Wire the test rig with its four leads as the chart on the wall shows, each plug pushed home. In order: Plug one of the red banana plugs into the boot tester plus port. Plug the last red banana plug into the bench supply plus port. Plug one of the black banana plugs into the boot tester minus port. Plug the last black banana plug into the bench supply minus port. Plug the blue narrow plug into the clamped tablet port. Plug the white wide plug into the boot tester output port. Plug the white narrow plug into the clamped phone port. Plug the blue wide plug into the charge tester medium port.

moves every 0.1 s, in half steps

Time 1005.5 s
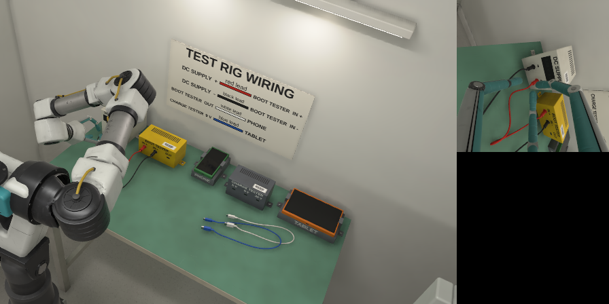C542 R421775557531562572581443514025t500469699i511507700m489507699e464674493

R528426427447448467500
R534430427447446472500
R548446427444446480500
R563468431440448490500
R579490433438450500500
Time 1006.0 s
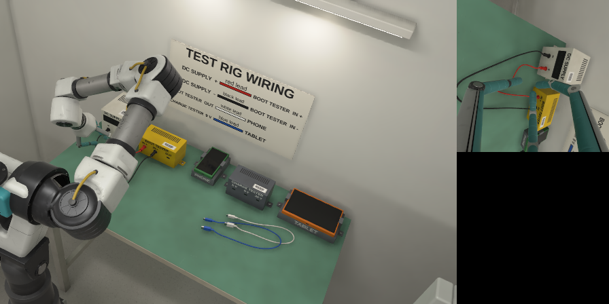C542 R429766542519582554558446561025t500469699i511507700m489507699e481655484

R589504435439450511500
R598512435443446520500
R603518432449444528500
R610526433460442536500
R616536435467444544500
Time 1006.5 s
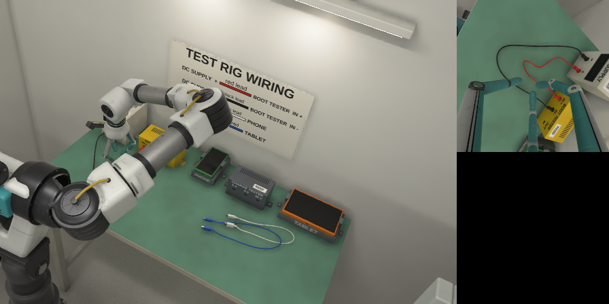C542 R447771527491597524535480592025t500469699i511507700m489507699e516661466

R622554450475456545500
R625572466482470542500
R619580480488482536500
R606578491492490530500
R585566494496494524500
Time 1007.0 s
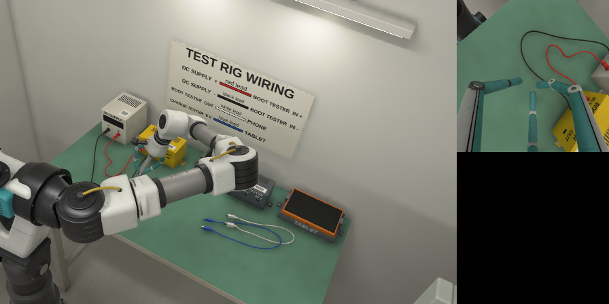C542 R468784521463592509521499598025t500469699i511507700m489507699e537686443

R562550496499496516500e521554459
R538532496500498509500e513530472
hold
R505504497
hold
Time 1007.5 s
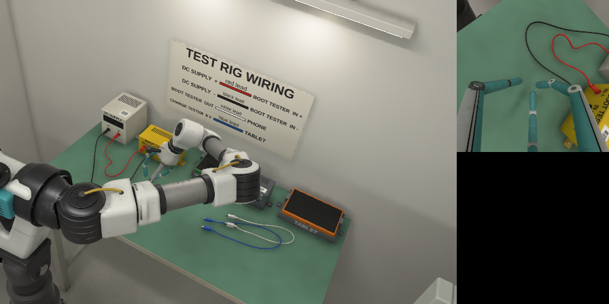C542 R474789520457590509520500598025t500469699i511507700m489507699e540692438

hold
hold
B500498500
B500493500
B500484500
B499473500
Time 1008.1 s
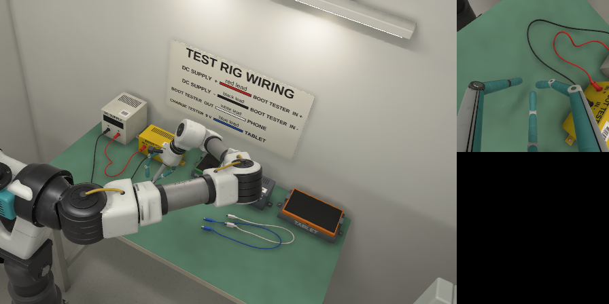C542 R477789519458590508520500598025t500469699i511507700m489507699e543692437

B498462500
B498452500
B498444500
B498439500
B498437500
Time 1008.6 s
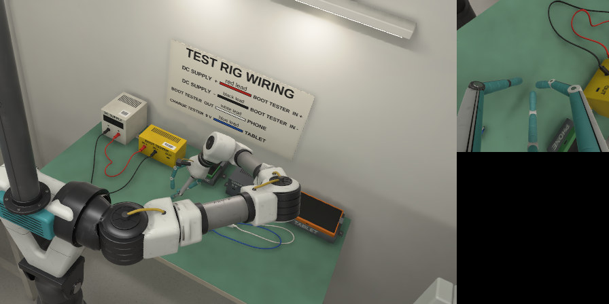C542 R503789508457590508520500598025t500469699i511507700m489507699e566693426

B498436500
B498436500
B498439500
B498444500
B498450499
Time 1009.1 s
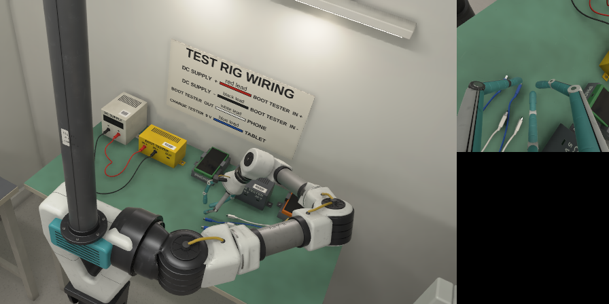C542 R533789495457590509520500598025t500469699i511507700m489507699e596692414

B499459499
B499469500
B499480500
hold
hold
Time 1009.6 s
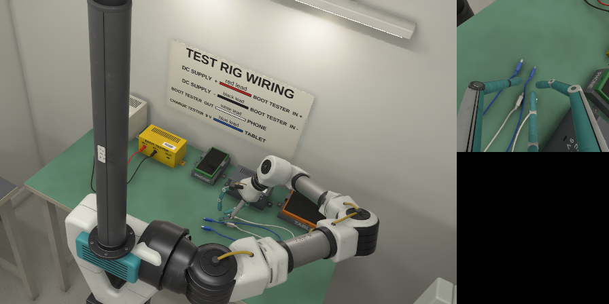C542 R543789490457590509520500598025t500469699i511507700m489507699e608692409

hold
hold
hold
hold
hold
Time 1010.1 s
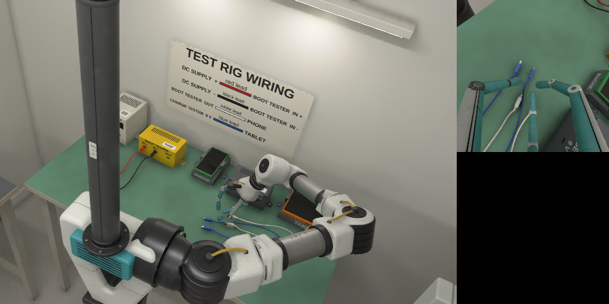C542 R543789490458590509520500598025t500469699i511507700m489507699e608692408

hold
hold
hold
Ri495497500m506497500
hold
Rm505497500
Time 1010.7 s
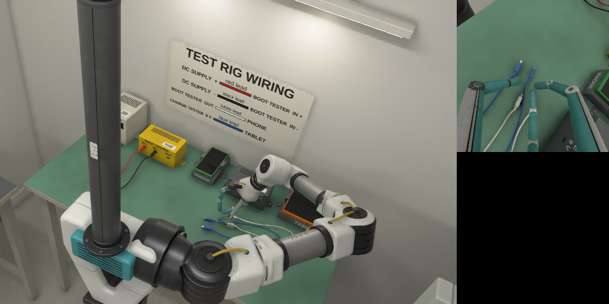C542 R543789490457590509520500598018t500469699i507504700m494504700e609692408

hold
Ri499499500
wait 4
R493504499
R487510501
R479520503500498500500
R471526505500496500500
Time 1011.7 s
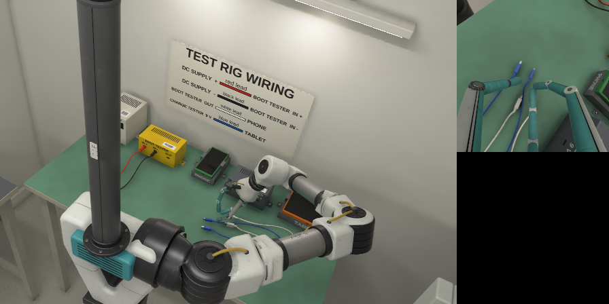C542 R542791490457590508520500598017t500469699i506503700m494503700e608693409

R463534506
R460540508503496501500
R467542504
R478540504
R487532501500498500500
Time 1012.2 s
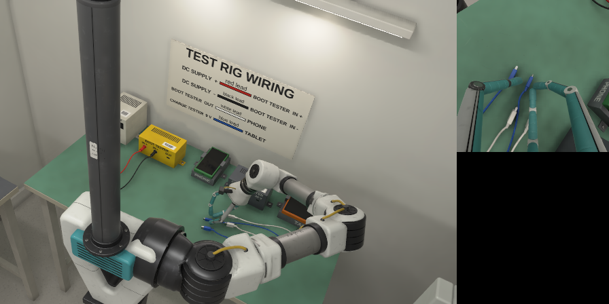C542 R536798492457590508518500598017t500469699i506503700m494503700e605698413

R493526499
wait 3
Rm498501501
Rm497501502
Rm496501503
Rt500503500i497499500m501499501
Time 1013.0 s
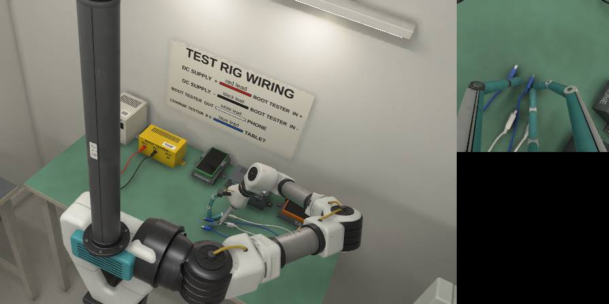C542 R535801492457590508517500599016t500469699i506503700m495503699e605700414

Rt500505500i496498500m502498501
Rt500505500
Rt500505500m502499500
Rt500505500
Rt500505500
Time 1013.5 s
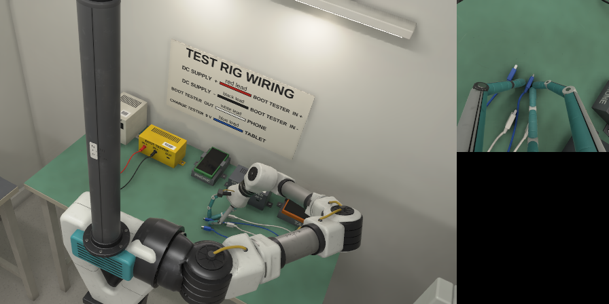C542 R535801492457590508517500599010t500477699i506502701m497502699e605700414

Rt500505500
Rt500505500
Rt500505500
Rt500505500
Rt500501500i495499498
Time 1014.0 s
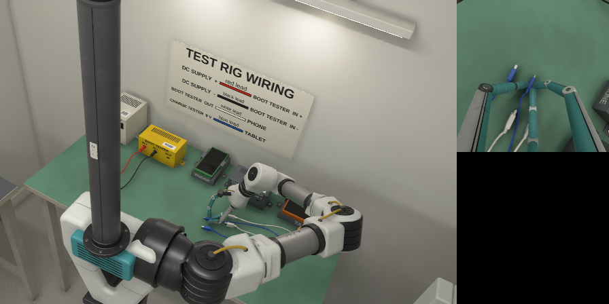C542 R535801492457590508517500599005t500483700i506502701m497502699e605700414

Rt500508497i485493493m511493495
Rt500517493i474487487m522487489
Rt500522491i468483482m529483484
hold
hold
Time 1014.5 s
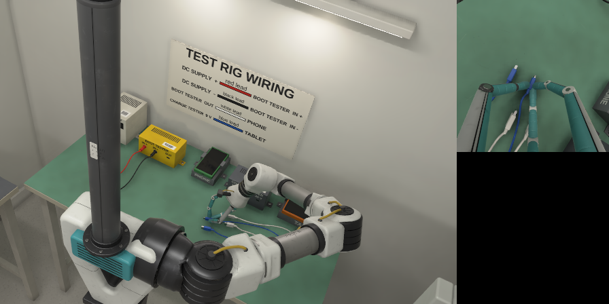C542 R535802492457590507517500599001t500487698i505501700m498502699e605700415

hold
hold
R499482503500502500500
R503460505500504500500
R508430507498512501500t500516494i472486485m524486487e511462486
R514406502495520503500t500513496i477488489m519489491e517450475
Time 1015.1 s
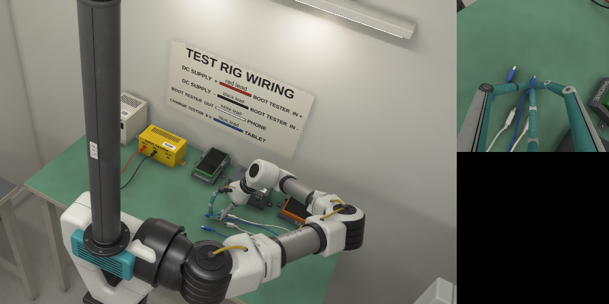C542 R536796493457590508520501598001t500487698i505501700m498502699e605698414

R526384494491532504500e522440461
R538374487487542506500e528440443
R554390479484552508500m520488490e532448426
R570420474481562511500e532464421
R581446471479568512500
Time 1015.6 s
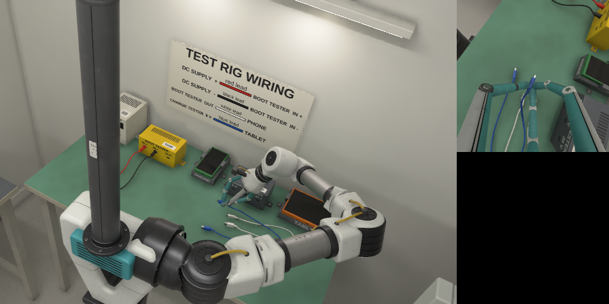C542 R546776490456589514550511586002t500486698i505501700m497501699e610686403

R588464470477572513500
R589470469476572511500
R589474469478572510500
R583474470482572513500
R568480471485574516500
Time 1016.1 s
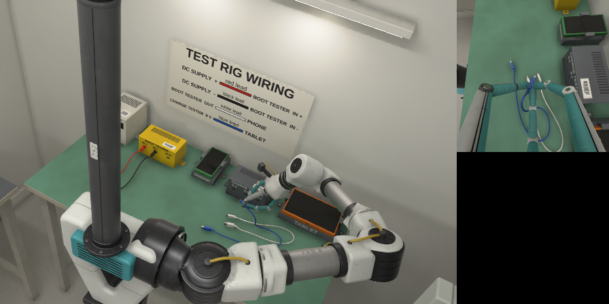C542 R563770485458588523582526551002t500486698i505501700m497501699e615684387

R530488475490574520500e511502420
R490500478492574521500
R457508483495572522500
R436512486498572523500
R428514487498574525500e504514465
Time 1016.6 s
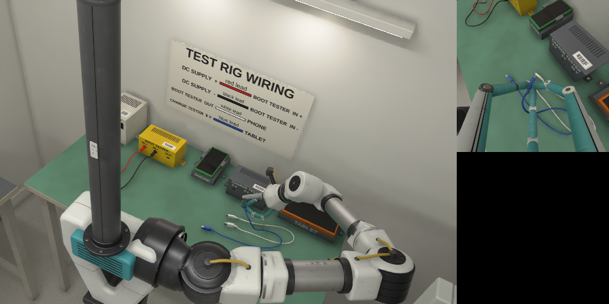C542 R561771483461583539591540505002t500486698i505501700m497501699e617684375

R425512486500572524500e502512475
R430510486500566524500e503514483
R438508489499558522500
R447506491500548518500
R460504494500536513500
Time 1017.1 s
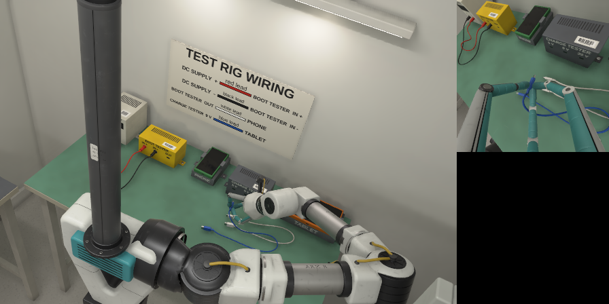C542 R549773482469578554580553470002t500486698i505501700m498501699e617685373

R471502496500524509500
hold
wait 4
R497498499
hold
R498498501
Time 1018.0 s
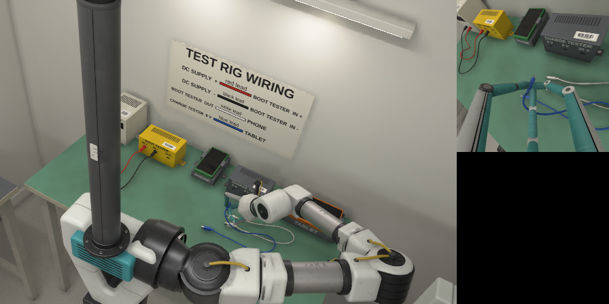C542 R547773482471577556575555464002t500486698i505501700m498501699e617685374

R504500509501504502500
R515502524505510506500
R530504541510518511500
R545506554515524517500e502516490
R560508563518528520500e500514496
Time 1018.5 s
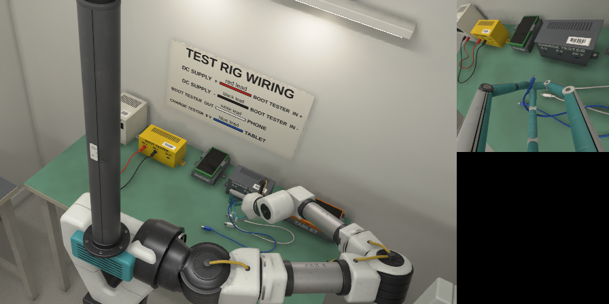C542 R552774487471574561570560461002t500486698i505501700m498501699e617686374

R566508562522528523500e502500499
R560508554521526521500e501490506
R549504539519520518500
R539502528517516512500
R533500520514512511500
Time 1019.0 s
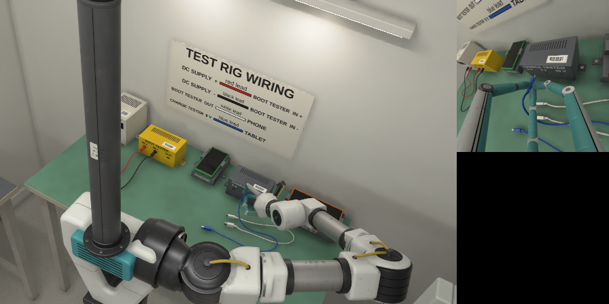C542 R563775498472562574554573459002t500486698i505501700m498501699e617686375

R531502514514512511500
R531502514515510513500e494458529
R535504513518510514500e499474521
R539502513523508516500e501490506
R547508507525506519500e500524485
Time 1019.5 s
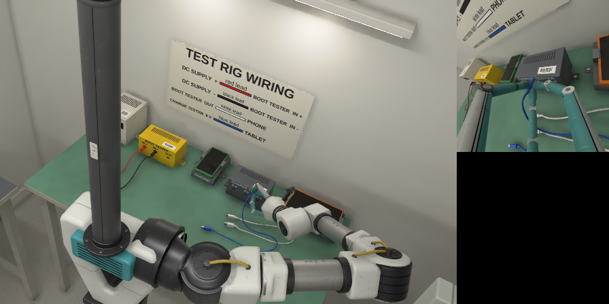C542 R571775502474551582545582464002t500486698i505501700m497501699e617685376

R547510500525506519500t500514495i475487488m521488489e503544472
R545508492525504519500t500513495i477488488m520489490e501546473
R540508486524500518500e500542476
R535510479522498514500e500532480
R526508479518496511500i477488489e500526485
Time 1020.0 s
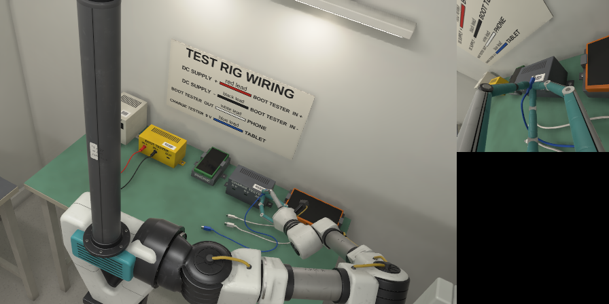C542 R580776501470533589533592477002t500486698i505501700m497501699e617693371

R516506482513496509500e499520489
R508502488510498507500
hold
hold
hold
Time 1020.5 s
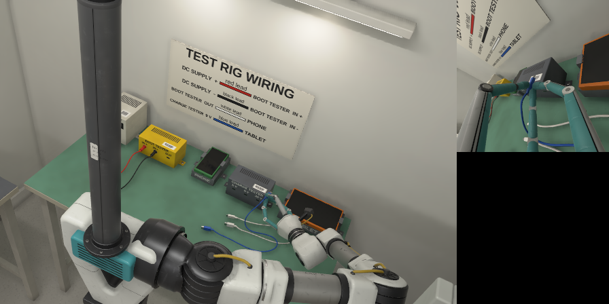C542 R582776499467526591529594484002t500486698i505501700m497501699e617696369

R497498499
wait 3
R502500495501498502500
R508504483503496507500
R518510467507492515500
R525520444508486523500
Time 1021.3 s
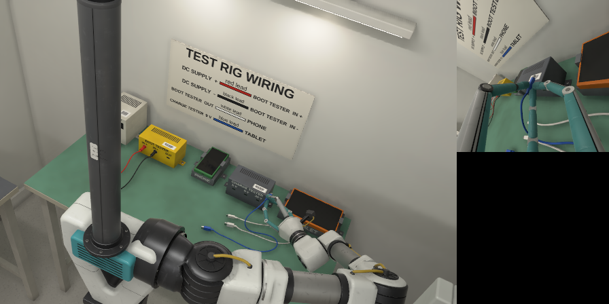C542 R583777498465524591527595485002t500486698i505501700m497501699e617696369

R529526420507480530500e499520487
R527532397504474533500e498526486
R521534380500470533500e498526486
R515534376495468531500e498522490
R509528388492472526500m520488490e498520490
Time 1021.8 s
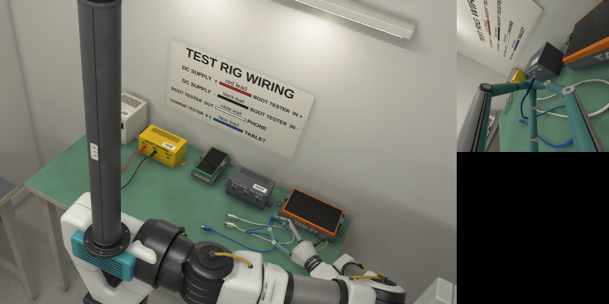C542 R587783479447512584509599491002t500486698i505501700m497501699e617700366

R505518416493478519500t500516495i474487487m523487488
R501508451t500513496i477488489m520489490
R498502477498494505500
hold
hold
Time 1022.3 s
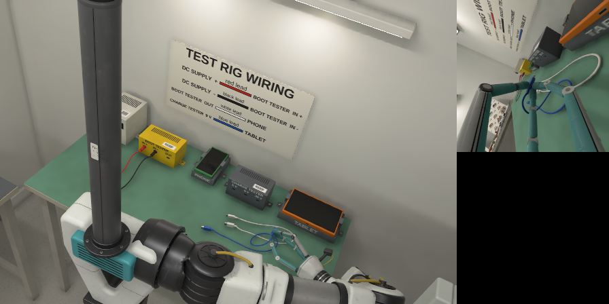C542 R587785468439510578501599488002t500486698i505501700m497501699e616701364

hold
hold
R511498504
R527500510
R548502517
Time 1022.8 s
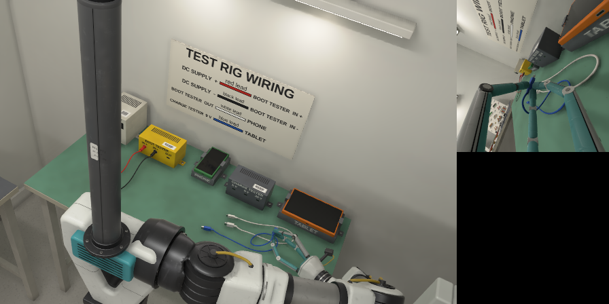C542 R589785468439510578501599488002t500486698i505501700m497501699e616701365

R564504523
R579506527
R590506528
R591508520
R583510508500500500500
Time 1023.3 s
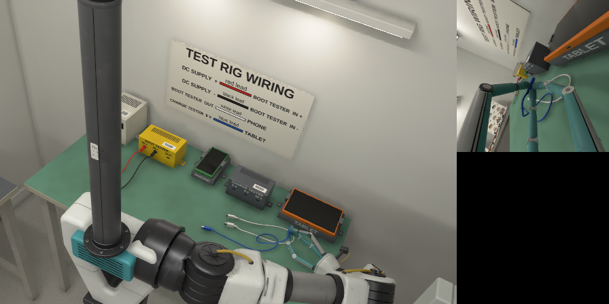C542 R604787473438510578501599488002t500486698i505501700m497501699e616706375

R567510497
R551506492
R530502493
hold
hold
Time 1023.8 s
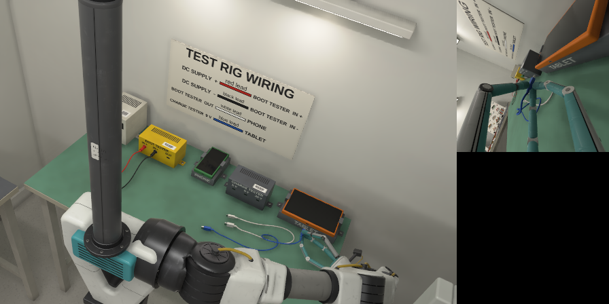C542 R615789473438510578501599488002t500486698i505501700m497501699e614711380

hold
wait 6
R499500503
R502506510
R505514520501500497500
R508520527
